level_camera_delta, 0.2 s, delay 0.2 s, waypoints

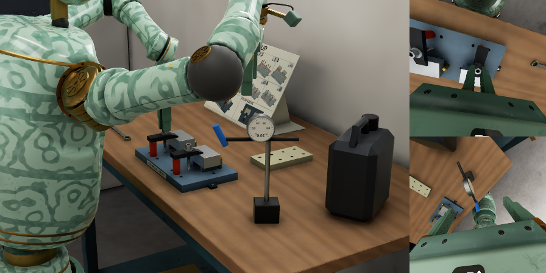R 88 383 1331, -1 100 0, -14 0 -99, 110. L -110 615 1713, 0 100 -1, -52 1 86, 13. Base. Camera 716, 0 35 94, 100 1 0

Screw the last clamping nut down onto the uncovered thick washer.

R500500500500499500500 L500500501501604500487 B500500500
